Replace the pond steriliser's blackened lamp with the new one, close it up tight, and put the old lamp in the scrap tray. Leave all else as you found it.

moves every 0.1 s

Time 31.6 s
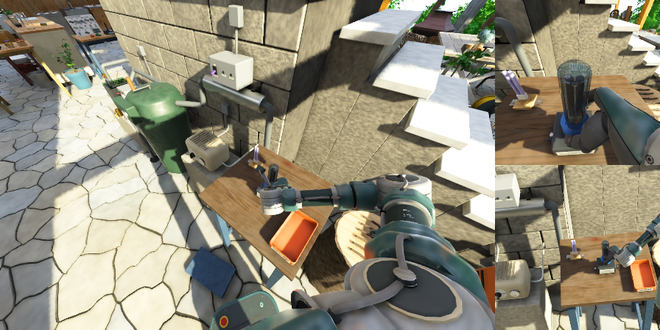C549 R528654355469582548584500555050t515513625i524578625m506579625r490540560l479540554e595590302

R502499502500461501500t503536490i499480496m500481495r500501497l500501498
R502499502500461501500e532464477
R501498503500460501500
R500498503500460501500i498481496r500501499l500501498
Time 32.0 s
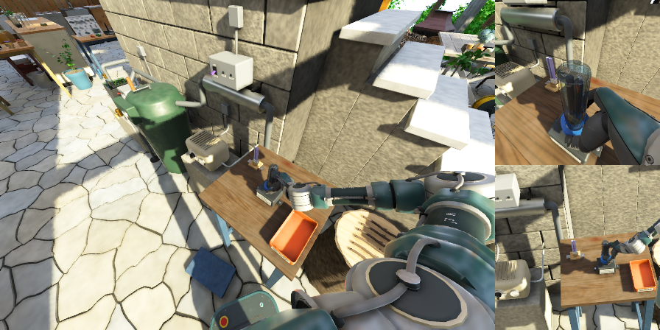C549 R528654356447582522538500592050t514513624i524577625m506578625r490541557l478541552e609576292

R500499502500461501500
R499499502500463501500
R499498501500472501500r499501499
R499498500500482502500
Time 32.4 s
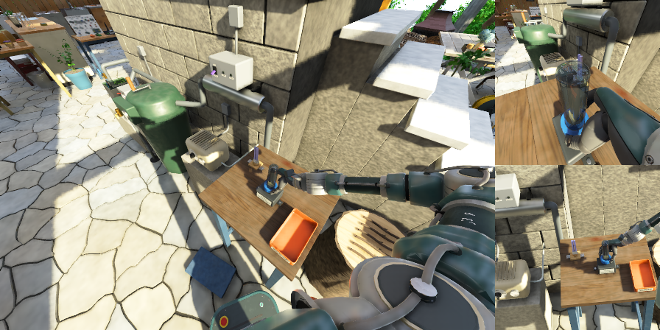C549 R528655355443582496494500600050t515513624i524577625m506578625r490542557l478542551e611570290

R498498500500486501500
R497499500501486501500
R497499500501486501500
R497499501500480501500e479474530
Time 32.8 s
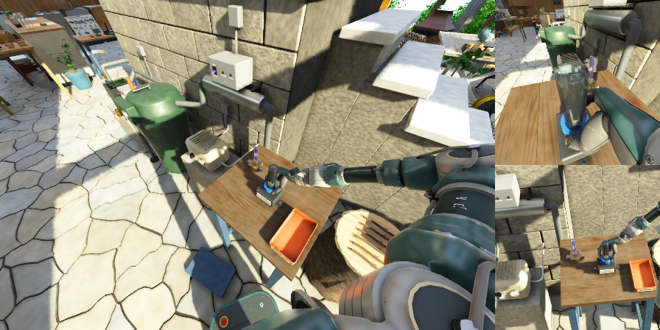C549 R528654356445582483470499595050t514513624i523577625m506578625r490542556l478542551e607563297

R497498502501471500500e473480533
R497498502500465500500e472491531
R497498502500462500500
R496498502500461500500
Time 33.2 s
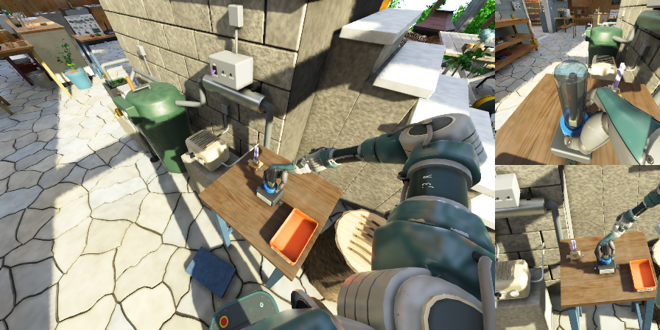C549 R528654356461582458426500567050t515512624i523577625m506577625r490542556l478542551e595557310

R496498502501460500500
R496498501501460500500
R496498501500461500500e472542513
R496499501500461501500
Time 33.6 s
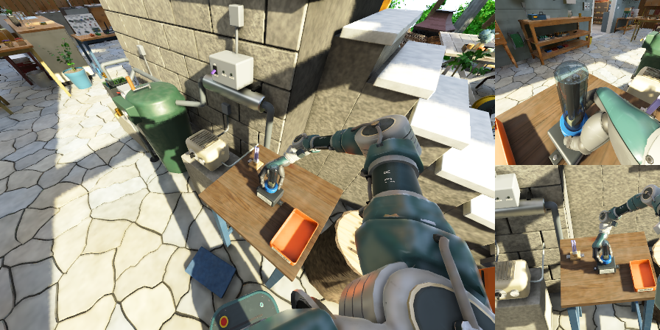C549 R527654356491582444401500516050t516512624i523577625m506577625r490542556l478542551e580564320

R497499500500459501500t503539490i499484496m500485495r500501500
R496499500500459500500
R495499500500460500500
R496499499501461500500i498480496m499481495
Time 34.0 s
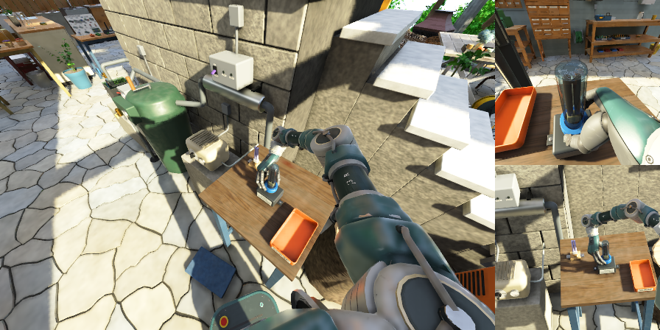C549 R527654356525582448410500456050t517514624i524578625m506579625r490543556l478542551e558575327

R496499498501461501500t500536491m499481494
R496499498500460500500
R496500497500460500500
R497500496501461500500
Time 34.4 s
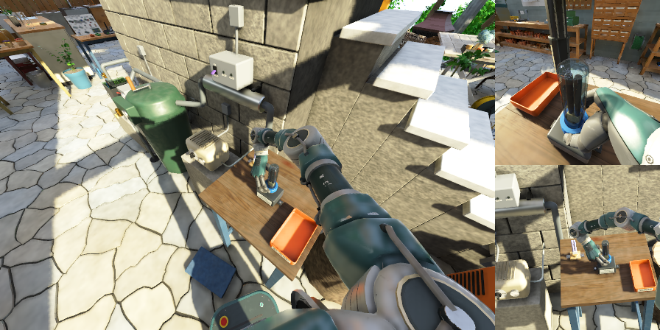C549 R527653356549582471450499413050t517514625i524579626m506579625r490543556l478542551e541577329

R498500496501461500500
R498500496500460500500e493489501
R498500495500460501500t500534491m500479494e499489502
R499500495501460501500e501482502
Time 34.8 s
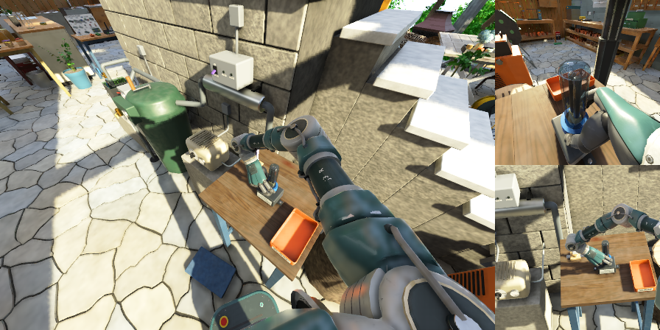C549 R527653355557582504507500400050t516515624i523579626m506580625r490543556l478542551e539571330

R500500495501460501500e502481502
R500500495500460501500e505488502
R501501496500461501500e509490501
R502501496500461501500e515491500
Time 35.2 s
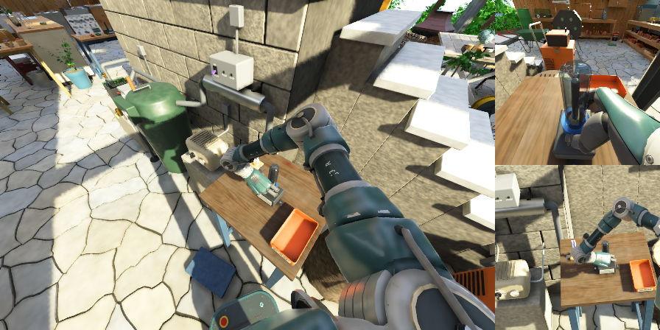C549 R528653355545582536562500421050t514515624i523579626m506580626r490543556l478542551e541563331

R502501496499460501500e517494500
R502501497499460501500e521498499
R503501497500460501500e529502497
R503501498500460501500e535505495
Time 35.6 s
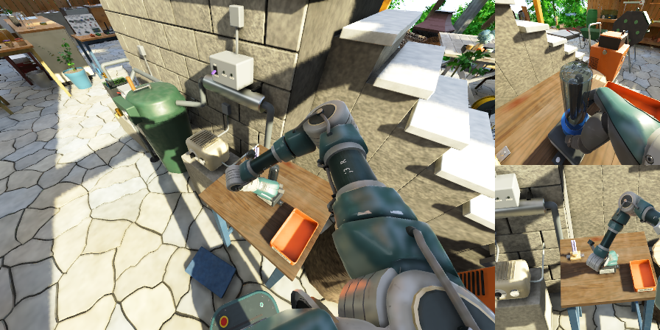C549 R528653355517582555595500470050t514513624i523578626m506578626r490543556l478542551e551562330

R503501498500460501500e540508492
R502501499500460501500e547509488
R502501500500461501500e550507484
R501501500500464501500t504537491i499482496m500482494e550505481
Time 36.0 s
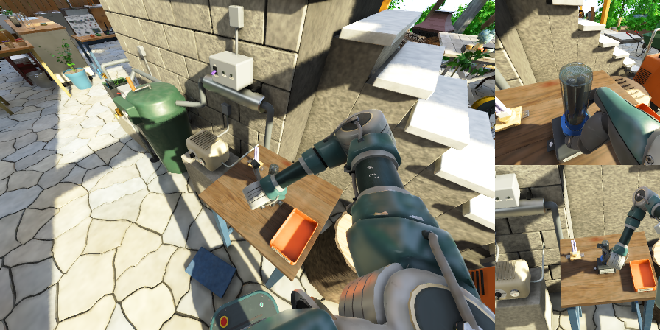C549 R528653355485582555596500527050t514512624i523576625m506577625r490543556l478542551e570564325

R500501500500471501500e541505481
R499500499500481501500
R498500499500491501500
hold
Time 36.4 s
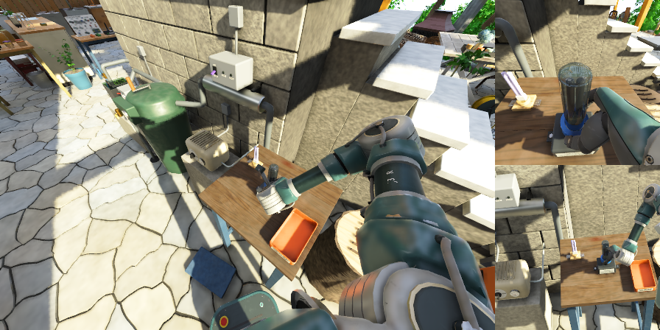C549 R528653355472582550587500549050t515512625i524576625m507577625r490543556l478542551e581564320

hold
Rt501522497i499490499m499490498
Rt500502500i500499500m500499500
Rt500499500i500501500m500501500
Rt500499500i500501500m500501500
Rt500499500i500502500m500502500
Rt500498500i500502500m500502500
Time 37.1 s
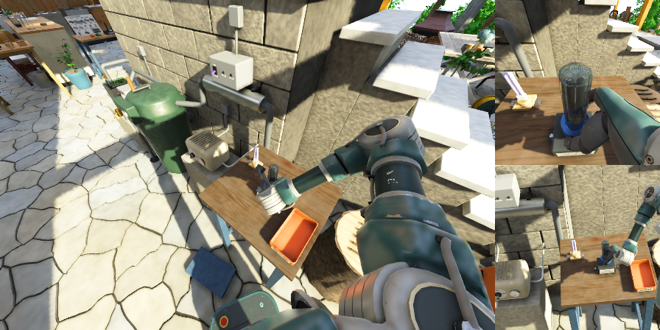C549 R528653355472582550587500549055t514510625i524579626m506580625r490543556l478542551e581564320

Rt501494500i500508500m500507500r500499502l500499501
R499500498t501492500i500513500m500514500r500500504l501498505
Rt500494500i500509500m500510500r500499503l500498504
Rt500498500m500503500r500497504l501498504
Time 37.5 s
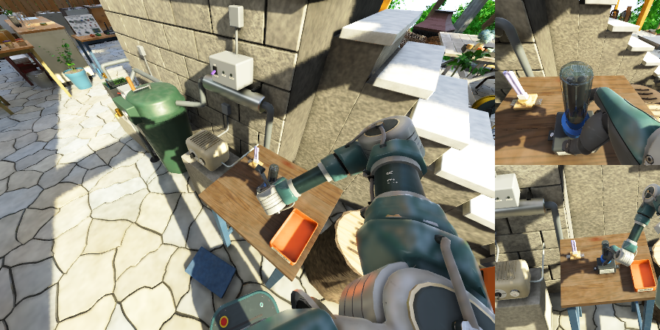C549 R527653355472582550587500549075t515502625i524591626m506592626r490542560l478540554e581564320

R500500499500504500500r500498504l501498503
R499500498500512500500r500498504l501499503
R497499498501522499500t500501500r500500502
R496499499501532499500r500500502l500500501
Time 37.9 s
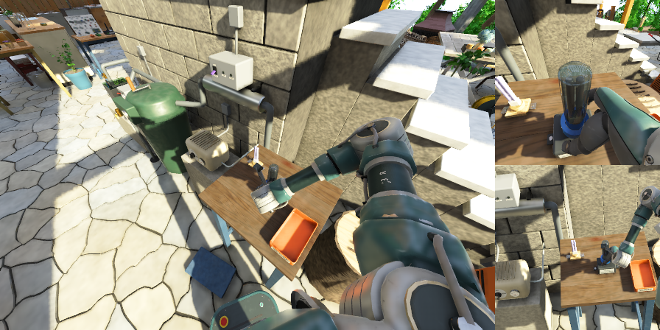C549 R527653355481582555594500533074t515502625i524591626m506591626r490539564l479538558e576567322

R495499499500539499500l500501501
R495499498499541499500r500500502
R495500498500541499500l500501501e468513508
R496500499500541499500e463500510
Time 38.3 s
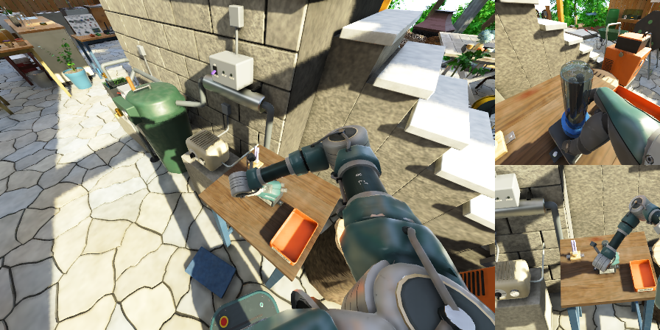C549 R527653355515582555596500473074t515503625i524591626m506591626r490540566l479539559e563574326

R495499501500541499500e462490510
R495499502500541500500e470494506
R496499502500541500500e476501503
R498499502499541500500e481507501
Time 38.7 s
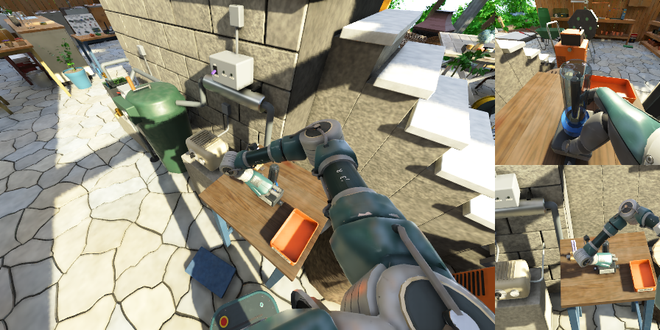C549 R527653355545582536562500422074t515503625i524591626m506591626r490540566l478539559e549572329

R498500502499540500500e483507500
R498500503500540500500
R498499504501541499500
R500499503500541499500
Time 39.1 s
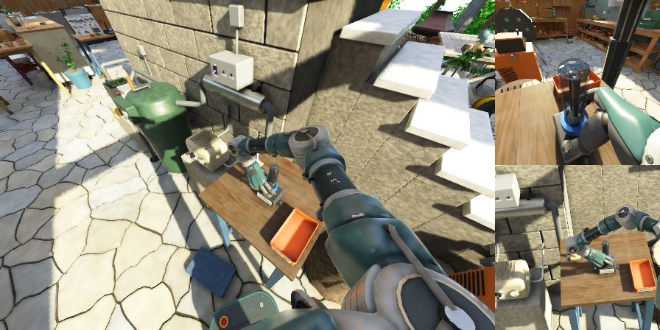C549 R527653355557582503504500400074t515503625i524591626m506591626r490540566l478539559e543577328

R501499503500540500500
R502500503501540500500
R503500502500540499500
R503499502500540500500
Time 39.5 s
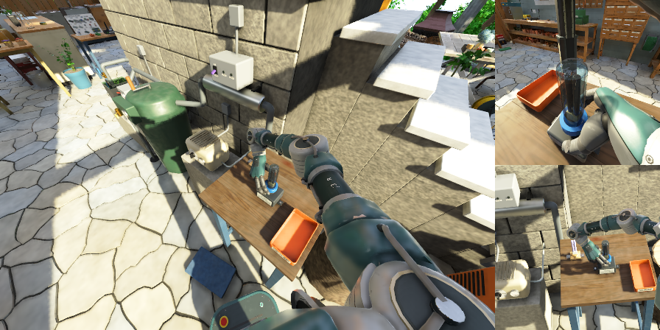C549 R527653356548582469446500416074t515503625i524591626m506591626r490540566l478539559e545583326

R503498502501540500500
R504499500501541499500
R504499499500541499500
R504498499500541500500
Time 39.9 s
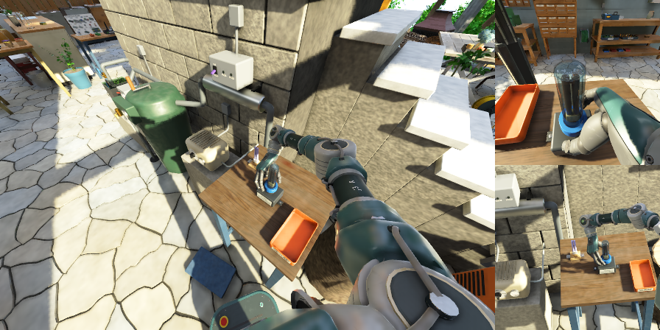C549 R528654356521582446407500464074t515503625i524591626m506591626r490540566l478539559e563583323

R503498498500541500500e558492480
R503499497500541500500
R503499496501541500500
R504499496501541499500
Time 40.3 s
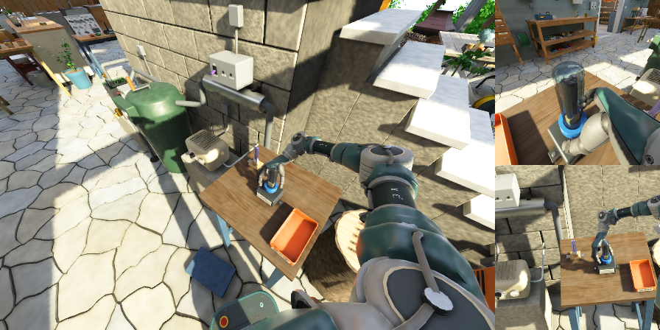C549 R528653356486582444403500525074t515503625i524591626m506591626r490540566l478539559e588579312

R503499496500541499500
R502499495500541500500
R502500494501541500500
R501501493501541499500
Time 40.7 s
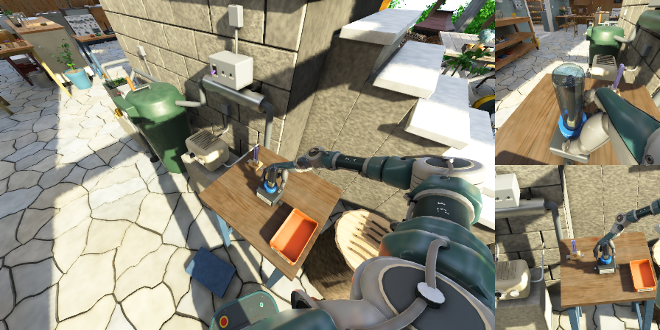C549 R528653356456582463436500577074t515503625i524591626m506591626r490540566l478539559e605573298

R501501494500536499500
R499499496500525500500
R497499497500516500500
R497499497500514500500
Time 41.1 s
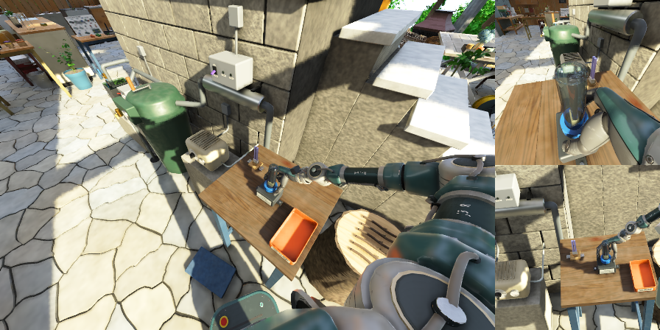C549 R528654356445582484471500596074t515503625i524591626m506591626r490540566l478539559e609565295

R498498497500514500500
R500499496500513500500e495485509
R500500496500516500500e498494504
R500500496499525499500e498501503
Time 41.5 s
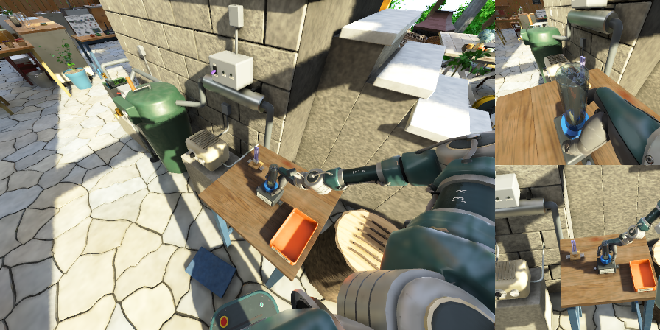C549 R528653356442581497493499600074t515503625i524591626m506591626r490540566l478539559e606558299

R500500495499532499500e497509502
R499501494499536499500e496517504
R499500495500539499500e490524510
R499500496500541498500e482530516
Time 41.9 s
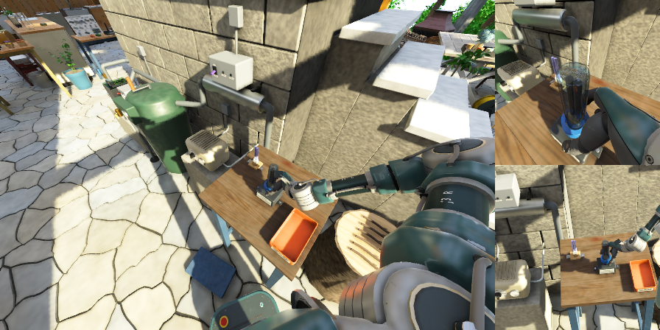C549 R528653355446581522538500593074t515503625i524591626m506591626r490540566l478539559e604564302

R498500496500541498500e477535518
R496500496500537499500e475538515
R496499498500533500500e475537511
R496499499501530500500e477541504
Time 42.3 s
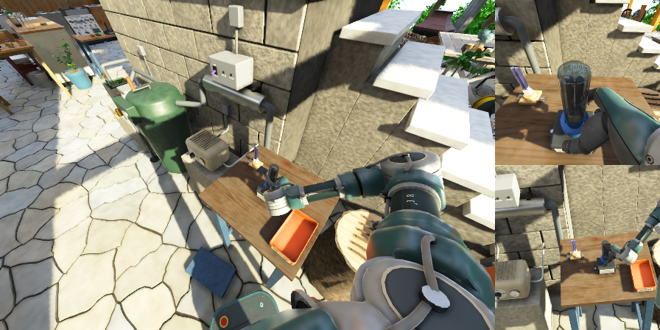C549 R528653355470582549585501552074t515503625i524591626m506591626r490540566l478539559e594580308

R496499499501526499500e481543497
R498499499501520499500e485536494
R499499499501510500500
R500499499501503500500
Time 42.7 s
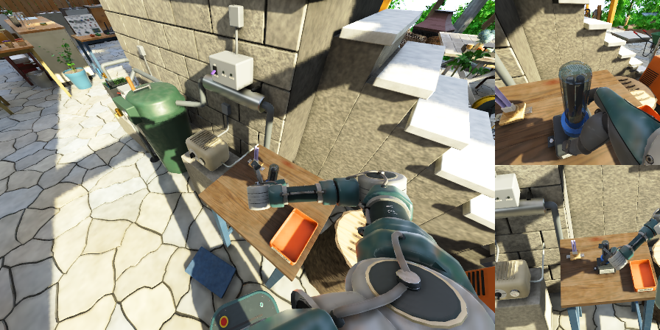C549 R528653354485582555597500526074t515503625i524591626m506591626r490540566l478539559e587594307

hold
hold
Rt500503500i500497500m500496500
Rt500504500i500496500m500495500
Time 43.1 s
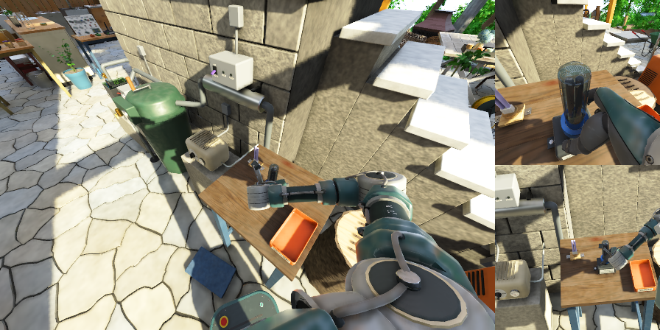C549 R528653354486582556597500525070t515504625i524589626m506589626r490540566l478539559e587594307

Rt500504500i500496500m500495500
Rt500504500i500496500m500495500
Rt500504500i500496500m500495500
Rt500504500i500496500m500495500
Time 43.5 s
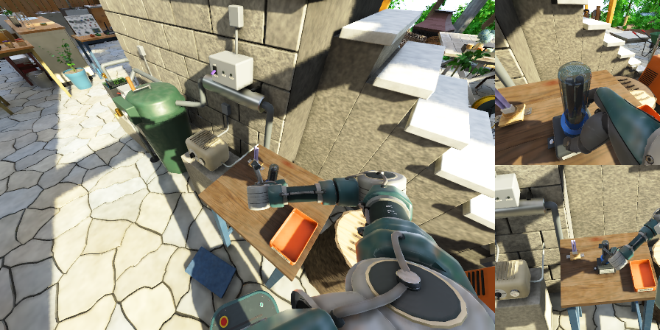C549 R528653354486582556597500525061t515508625i524585626m506583626r490540566l478539559e587594307

Rt500504500i500496500m500495500
Rt500504500i500495500m500495500
Rt500504500i500495500m500500499
Rt500499500i500495500
Rt500502500i500499500m500497500
Rt501516498i499493499m500490498r500501498l501500499
Rt502530494i499486497m500485496r500500497l501500497
Rt502536491i499482497m499482495r500500497
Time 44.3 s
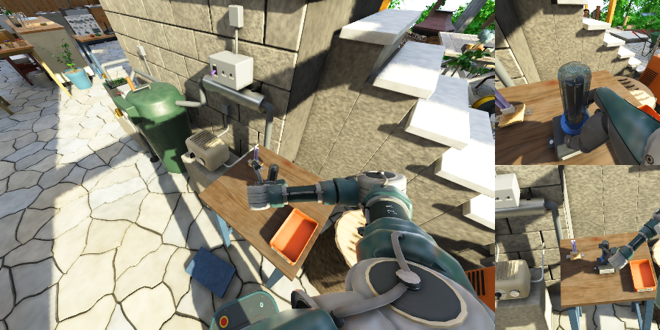C549 R528653354486582556597500525050t516513624i524578625m506579625r490540565l479539558e587594307

R499499499500497500500r500500497l501500497e504501496
R499499499500490500500t502536490i498481496m500480494r500500497e512499491
R501499500500481500500r500500497l500500498
R502499501500471501500r500500497l500500498
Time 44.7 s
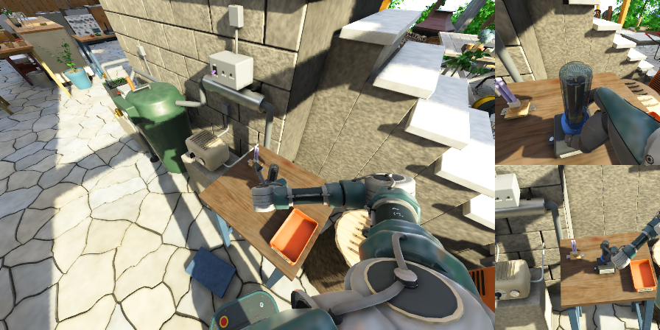C549 R528653355478582553592500539049t515514624i524578625m506579625r490540561l479540555e592592304

R503499502500464501500
R503499502500461500500r500501497l500501498
R502499503501460500500e532464477
R501499503501460501500
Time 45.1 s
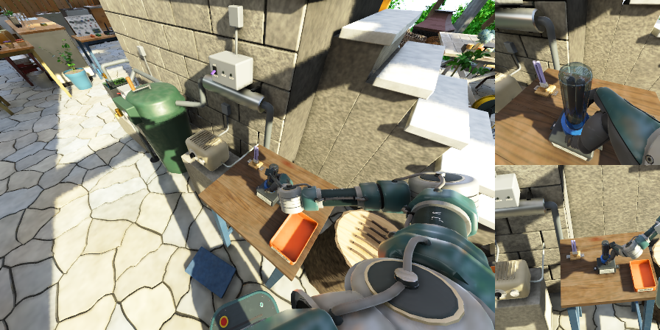C549 R528653356453582532556500583049t515514624i524577625m507578625r490540558l479540552e606579295

R501498503500461501500t504537490m499481495r500501499l500501499
R500499503500461501500
R500499503500464501500
R500498502501474501500r499501499l500501499
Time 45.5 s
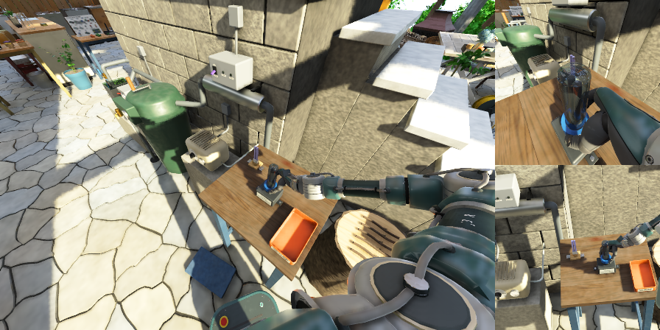C549 R528654356443582501502501600049t515514624i524577625m506578625r490541557l478541552e612570290

R499498501501483501500
R498498501500486501500
R497499501500487501500
R497499501500487501500
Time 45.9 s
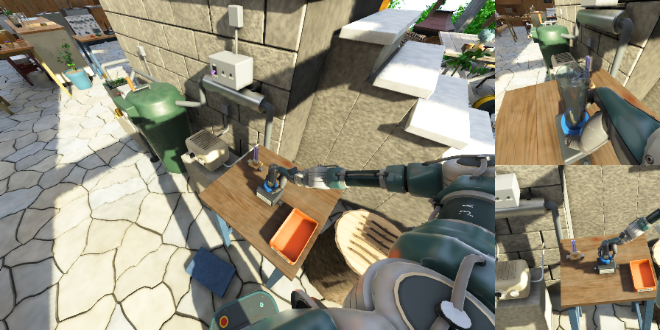C549 R528654356444582487478500598049t515513624i524576625m506578625r490542556l478542551e609564294

R497499502501483501500e480475528
R497498503501474500500e474481531
R497498503500466500500e471490532
R496498503500462500500e471502529
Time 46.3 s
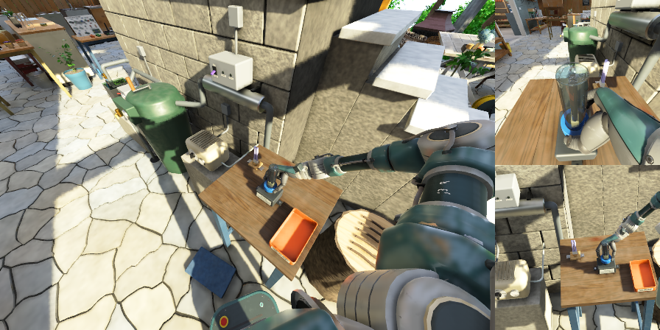C549 R528654356452582469444499583049t516512624i523576625m506577625r490542556l478542551e599557307

R496498503500460500500
R495498503500460500500
R495498503501460500500
R495498502501461500500e471540515
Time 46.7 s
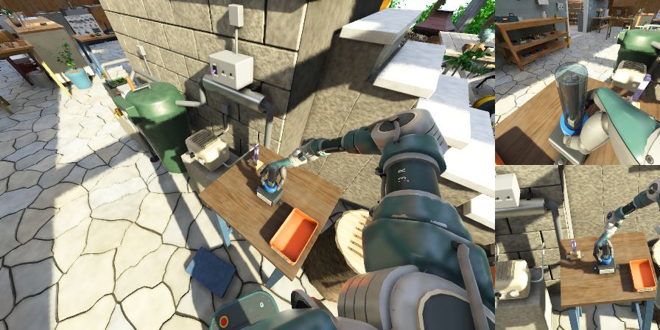C549 R528653356478582447407499537049t517512624i524576625m506577625r490542556l478542551e583560319

R495499502500461500500
R496499501500459500500t500539490i498485497m500485495r500501500
R495499501500459499500
R494499501501461500500
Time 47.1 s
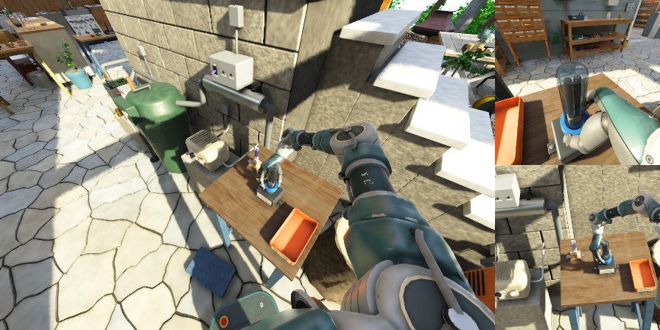C549 R527653356512582444402500479049t518513624i524577626m506578625r490543556l478542551e566573325

R494499500501461500500i498481496m500481494
R495499499500460500500
R495500499500460500500
R495500498501461500500t498536490
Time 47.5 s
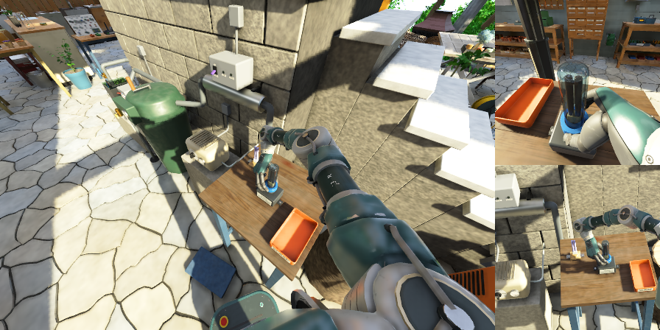C549 R527653356541582460430499428049t518515624i524579626m506579625r490543556l478542551e545578328

R495500497501461500500
R496500497501460500500
R497500496500460500500e489487502
R497500496500460500500t498534491e497489501
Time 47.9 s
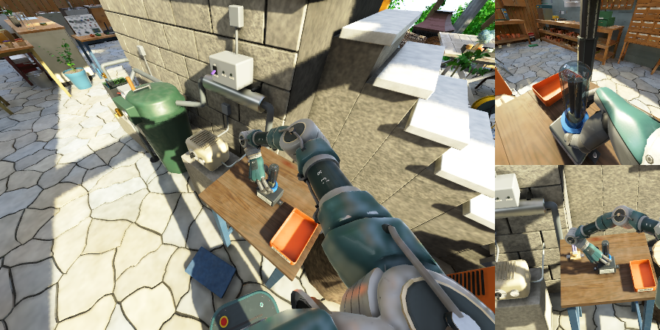C549 R527653356556582489482500402049t517515624i524579626m506579625r490543556l478542551e538572330

R497500496501460501500e500485502
R498500495501460501500
R499500495500460501500e504487502
R499501495500460501500e508489501
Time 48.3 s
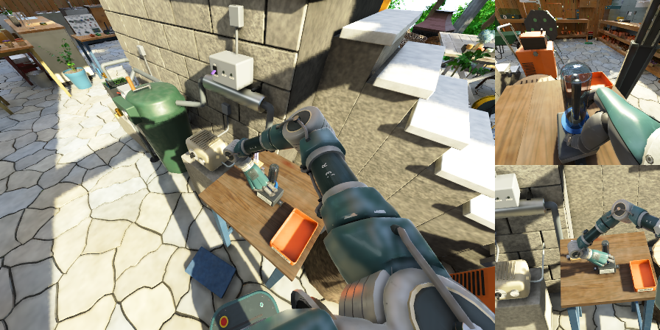C549 R527652355553582523540500409049t516515624i523579626m506579625r490543556l478542551e540565330

R500501495500460501500e509490501
R501501496500460501500e515494500
R502501496500460501500e521498499
R502501497500461501500e524499498
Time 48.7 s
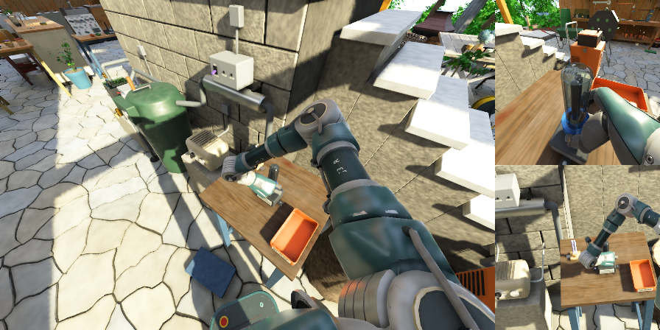C549 R528653355530582549585500448049t515515624i523578626m506579625r490543556l478542551e547561330

R502501497499461500500e531504496
R503501498500461500500e538509493
R503501499500461501500e543506490
R502501499500461501500e550508485
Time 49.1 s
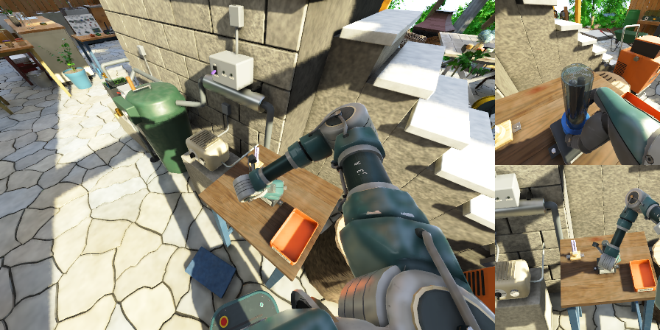C549 R528652355502582557600500497049t514514624i524578626m506579625r490543556l478542551e563562328

R502501499500463501500e551507481
R502501499500470501500e543504481
R501501499500479500500e531504484
R500501499501490500500
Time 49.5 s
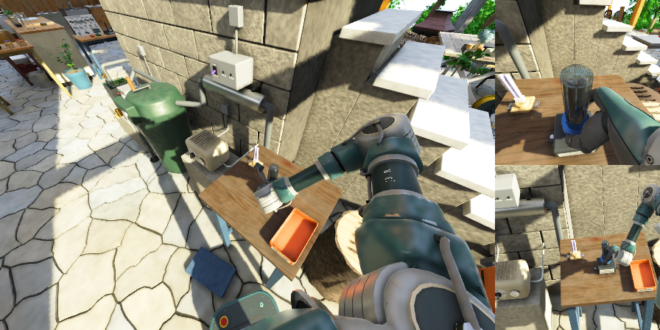C549 R527652355473582550588500547049t514514624i524577626m506579625r490543556l478542551e581564320

R499501499
R499501499500500500500t502536491
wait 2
Rt502524496i499488498m500486497
Rt500506500i500497500m500497500
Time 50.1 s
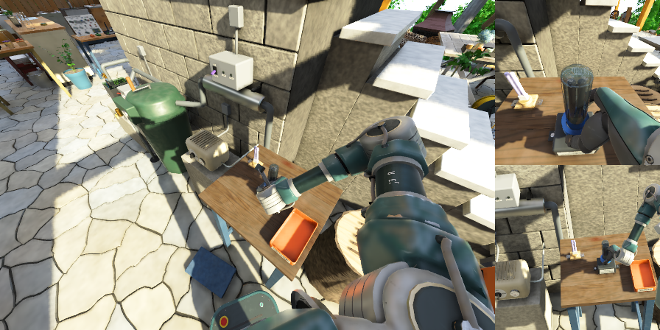C549 R527652355472582550587500550051t514513625i524578626m506580626r490543556l478542551e582564320

Rt500499500i500501500m500501500
Rt500499500i500502500m500501500
Rt500499500i499502500m500502500
Rt500499500i499502500m500502500
Rt500494500i500506500m500507500r500499502l500499501
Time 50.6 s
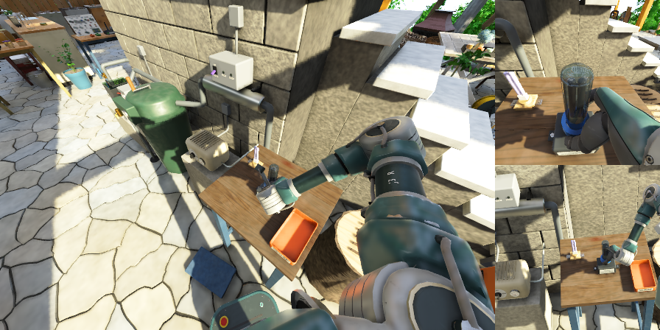C549 R527653355472582550587500549056t514511625i523581626m506582626r490543556l478542551e582565320

Rt500491500i500510500m500510500r500499504l501498505
Rt501494500i500507500m500507500l500499503
Rm500502500r500499506l501498505
R499498499500502500500l500500503
